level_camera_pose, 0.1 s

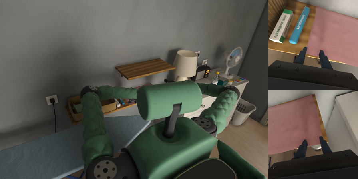R 313 950 1468, -31 79 53, 87 0 50, 42. L 17 949 1302, -31 79 53, 86 0 50, 43. Base. Camera 975, 2 53 85, 100 -4 0
R578738617469579553587500550042 L504737576469579553586500550043 B500500500

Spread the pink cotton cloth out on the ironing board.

L504738576
